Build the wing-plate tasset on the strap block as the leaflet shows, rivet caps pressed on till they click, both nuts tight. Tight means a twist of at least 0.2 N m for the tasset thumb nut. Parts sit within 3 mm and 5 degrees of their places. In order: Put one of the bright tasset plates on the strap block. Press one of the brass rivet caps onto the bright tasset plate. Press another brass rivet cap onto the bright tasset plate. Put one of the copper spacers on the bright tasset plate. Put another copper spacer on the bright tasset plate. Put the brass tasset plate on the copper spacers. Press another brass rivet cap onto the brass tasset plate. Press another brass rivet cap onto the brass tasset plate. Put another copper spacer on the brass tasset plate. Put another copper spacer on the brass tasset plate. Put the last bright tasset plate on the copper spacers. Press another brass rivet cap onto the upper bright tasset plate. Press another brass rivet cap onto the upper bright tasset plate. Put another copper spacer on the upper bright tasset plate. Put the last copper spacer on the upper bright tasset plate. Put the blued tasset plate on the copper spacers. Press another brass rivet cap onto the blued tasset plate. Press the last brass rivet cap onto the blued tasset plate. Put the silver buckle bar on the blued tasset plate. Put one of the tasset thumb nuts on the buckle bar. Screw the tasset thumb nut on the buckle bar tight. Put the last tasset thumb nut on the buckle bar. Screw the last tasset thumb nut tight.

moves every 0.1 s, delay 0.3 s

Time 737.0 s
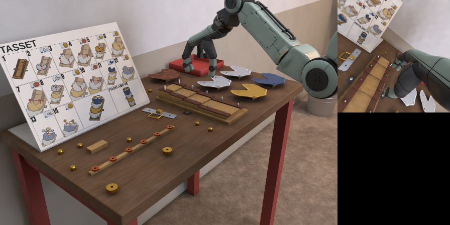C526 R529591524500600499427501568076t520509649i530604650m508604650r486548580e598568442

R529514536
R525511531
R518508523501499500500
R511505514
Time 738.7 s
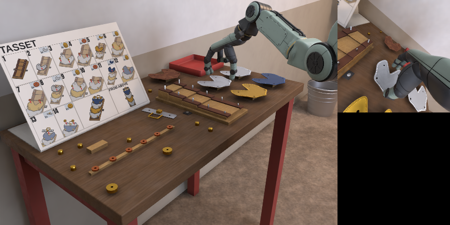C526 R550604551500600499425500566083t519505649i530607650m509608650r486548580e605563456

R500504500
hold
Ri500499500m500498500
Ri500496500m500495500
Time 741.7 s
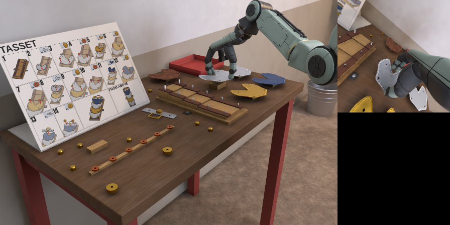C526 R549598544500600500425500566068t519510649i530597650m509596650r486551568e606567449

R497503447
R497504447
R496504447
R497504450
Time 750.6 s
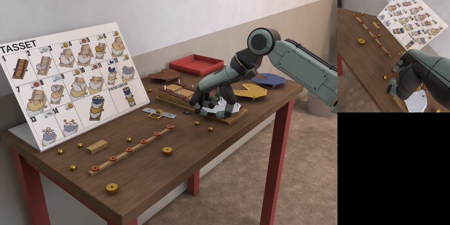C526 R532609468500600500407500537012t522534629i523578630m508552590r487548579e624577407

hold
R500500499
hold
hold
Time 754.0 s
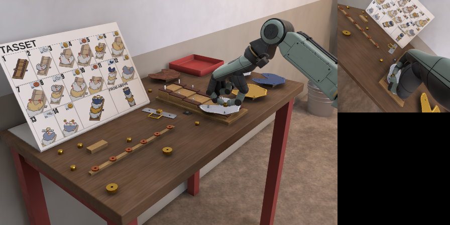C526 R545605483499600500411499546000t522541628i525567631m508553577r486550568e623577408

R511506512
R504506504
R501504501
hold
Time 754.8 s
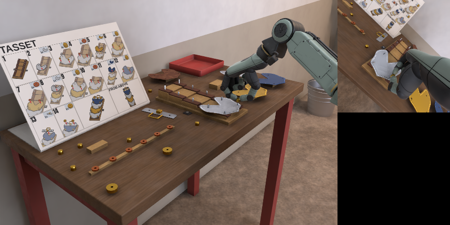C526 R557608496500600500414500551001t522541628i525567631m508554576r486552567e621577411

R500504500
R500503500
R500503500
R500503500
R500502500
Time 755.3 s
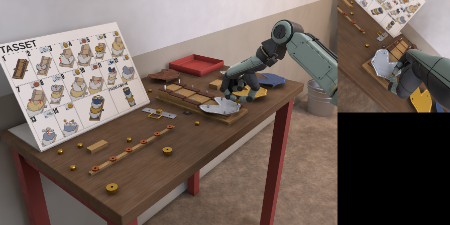C526 R556609496500600500414500551001t522541628i525567631m508554576r486552567e621577411

R500501500
hold
hold
R500503500
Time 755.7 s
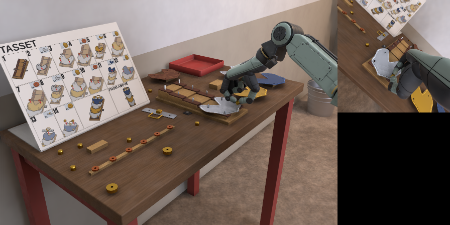C526 R556610496500600500414500551001t522541628i525567631m508554576r486552567e621577411

R500505500
R500506500
R500508500
R500508500
hold
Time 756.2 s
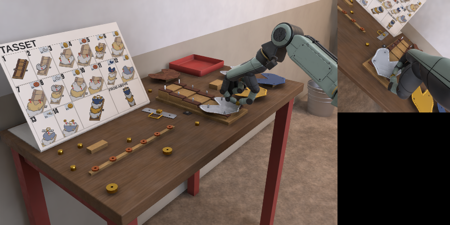C526 R556611496500600500414500551001t522541628i525567630m508554576r486552567e621576410

R500504499
R500502499
R500499500
R500497499
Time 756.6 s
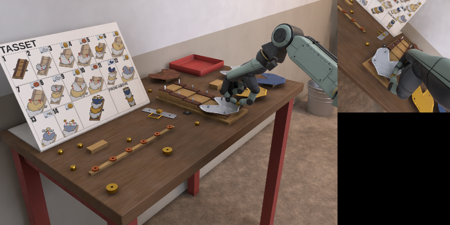C526 R556612496500600501414499551002t522540628i525567630m508554576r486552567e621576410

R500497500
R500497500
hold
hold
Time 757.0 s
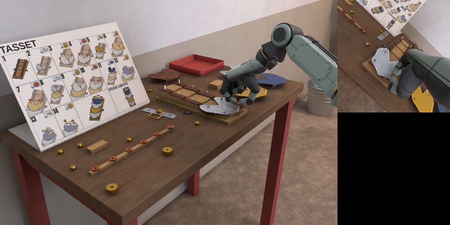C526 R557611496500600500414500551001t522541629i525567631m508554576r486552567e621577410

Rt501508496i502492495
Rt500503499i500497499
Rt500499500i500501500
hold
R500499500499500500500t500499500i500502500
Rt500497500i499505500m500499503r500499503
R500501500t500495500i499508500m500498508r500499506
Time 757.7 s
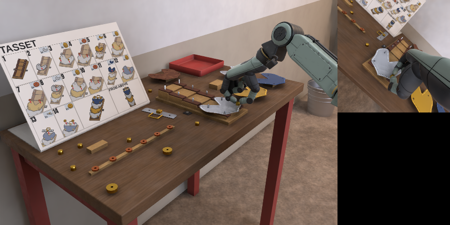C526 R556610496500600500414500551002t522540629i525568631m508554576r486552567e621576411

Rt500493501i499509500m500498509r500499506
Rt500496500m500500507r500499506
Rt500499500m500500505r500498505
Rm500500504r500498505
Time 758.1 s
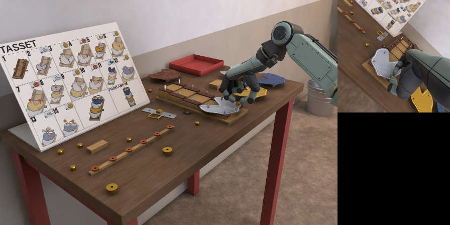C526 R556610496500600500414500551008t522537629i524574631m508552582r487551572e621576411

hold
R500499500
Rr500500501
R499498500
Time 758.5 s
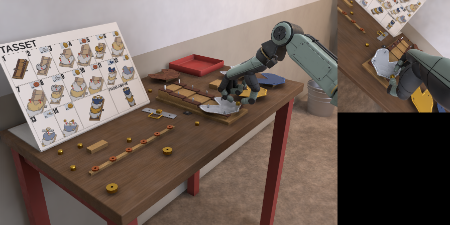C526 R556610496500600500414500551012t522534629i523579631m508552589r487549579e621577411

R498493499
R495489496
R482489489
R469492482
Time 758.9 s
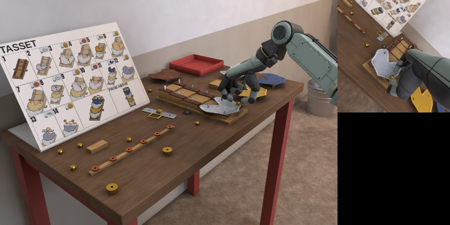C526 R556610496500600500414500551012t522534629i523579631m508552589r487549580e621577411

R460496477
R457499475
R458500475
R460501476
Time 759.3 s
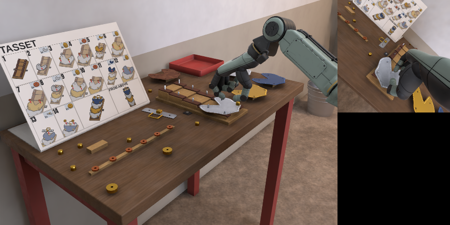C526 R546606490500600500414501552012t522534629i523579631m508552589r487549580e620576412

R466504480
R474506485
R485508491
R495508496
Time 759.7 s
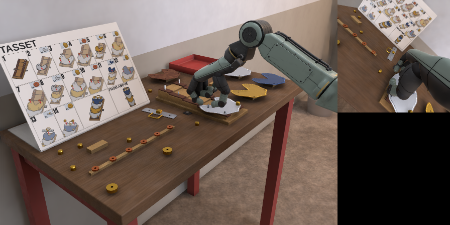C526 R528606480501600500414501552012t522534629i523579631m508552589r487549580e617576414

R500506499
hold
R500500501
hold
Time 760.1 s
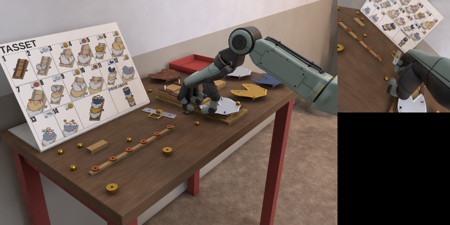C526 R522609476500600500414501551012t522534629i523579631m508552589r487549580e615576414

hold
hold
R499505498
R498511496
R498516496
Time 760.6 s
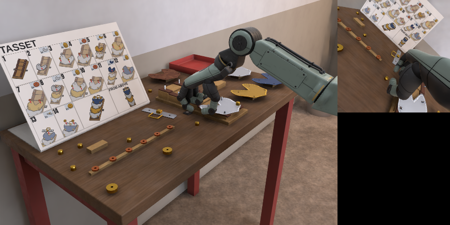C526 R522609477500600500414500551012t522534629i523579631m508552589r487549580e615576414

R499518498t500502500i500498500
R499515499t500505500i500494500
R500509499
R500504500i501494500
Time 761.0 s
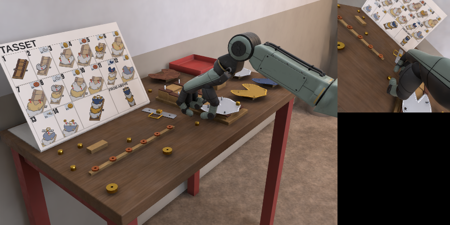C526 R522614475500600499414501551012t522534629i523579631m508552589r487549580e616576413

R500501500i501494500
Rt500501500i501494500
Rt500502500i500494500
Rt500499499i500499499
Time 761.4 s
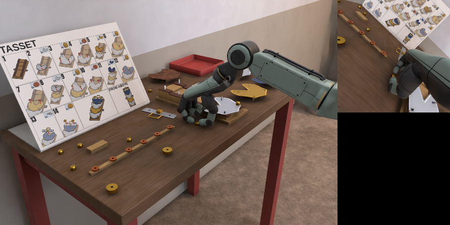C526 R522618475500600499414500551005t522539629i524573631m508552589r487549580e617576412

Rt501503498i501496497m500500499r500500499
Rt501508496i501492495m500500496r500500496
Rt502511495i502491494
Ri502492495m500500496r500500496
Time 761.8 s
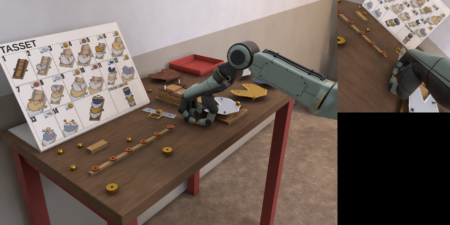C526 R522618475500600500414500551002t522539629i524568632m508552589r487549580e617576412

Rt501511495i502490495m500500496r500500497
R500499500m500500496r500500497
R500494500m500500496r500501497
R502487501m500500496r500501497
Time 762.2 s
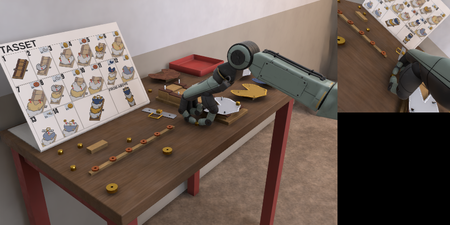C526 R522618475500600500414500551000t523540628i525567630m508552585r487549575e617576412

R511479503
R522474506m500501497r500501497
R533480509
R538488511
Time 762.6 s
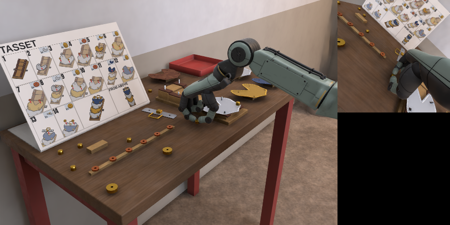C526 R522615475500600500414500551000t523540628i525567631m508552580r487550571e617576413

R535495511m500501499r500501498
R528499508
R517504505
R508506503
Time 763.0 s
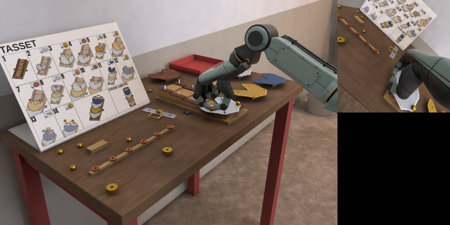C526 R535607479499600500414500551000t523541628i525567631m508553577r487551569e621577410

R502505501
hold
R500500500
hold
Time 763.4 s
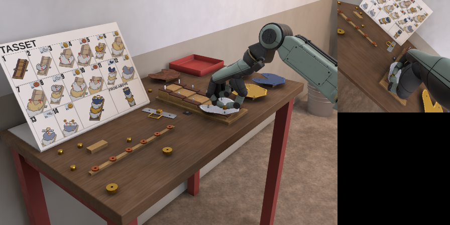C526 R543608481500600500414500551001t523541628i525567631m508554576r487551567e624577407

hold
R500501500
R500503500
R501504500
R501504500
R500504500
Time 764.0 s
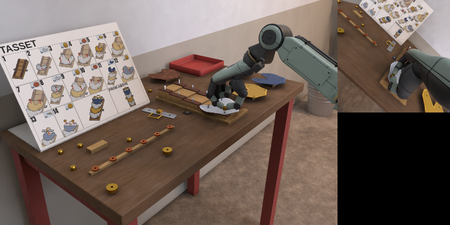C526 R543608481500600500414500551001t523541628i525567631m508554576r487551567e624577407

R500503500
hold
hold
R500499499
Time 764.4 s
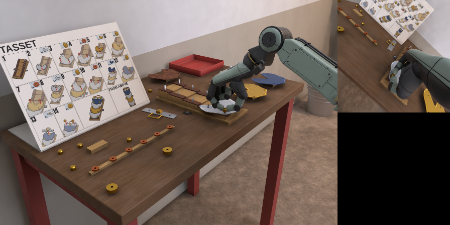C526 R543610481500600500414500551001t523541628i525567631m508554576r487551567e624577406

R500496499
R500494499
R500494500501500500500
hold
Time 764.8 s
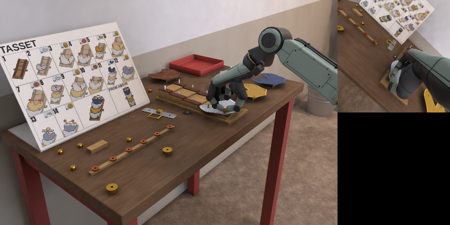C526 R544610481500600500414500551001t522541628i525567631m508554576r487551567e624577406

R500499500
hold
hold
R500501500
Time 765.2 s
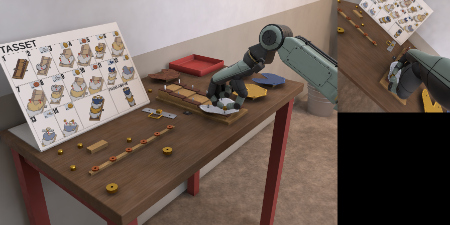C526 R544608481500600500414500551001t523541628i525567631m508554576r487551567e624577406

R500503500
R500504500
R500504500
R500503500
R500503500
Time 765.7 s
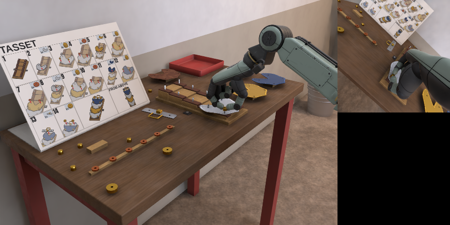C526 R544609481500600500414500551001t523541628i525567631m508554576r487551567e624577406

hold
hold
hold
hold
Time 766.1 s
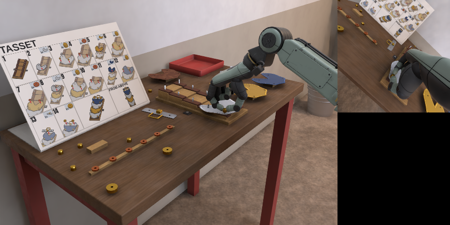C526 R544610482500600500414500551001t523541628i525567631m508554576r487551567e624577406

R500503500
R500506500
R500506499
R500507499
R500507499
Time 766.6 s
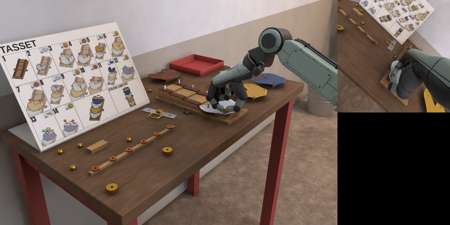C526 R544611482500600500414500551001t522541628i525567631m508554576r487551567e624577406

hold
R500504499
R500502499
R500499499
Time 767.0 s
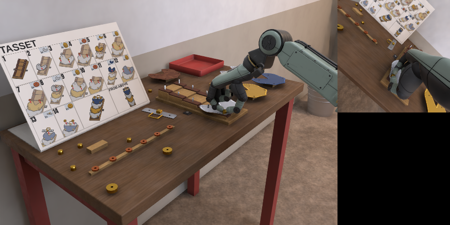C526 R543611482500600501414499551001t522540628i525567630m508554576r487551567e624576406

R500496499
hold
R500497499
Rt501511495i503488493
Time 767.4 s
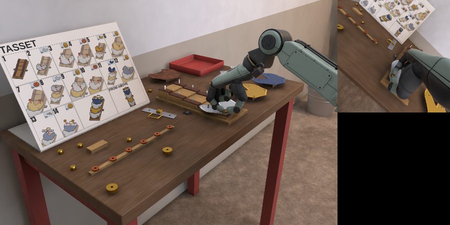C526 R544611482500600500414500551001t522541628i525567631m508554576r487551567e624577406

hold
Rt500508497i501490495
Rt500503499i497497498
Rt500500499i497501500
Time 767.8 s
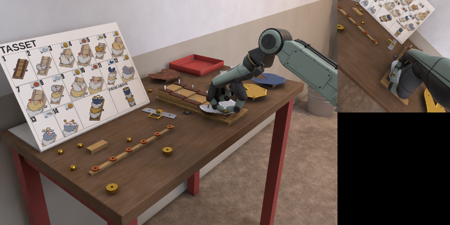C526 R544611482500600500414500551000t522541628i526567632m508554576r487551567e624577406

Rt501499499i499501500
Ri499502500
Rt500498500
Rt500496500i499504499
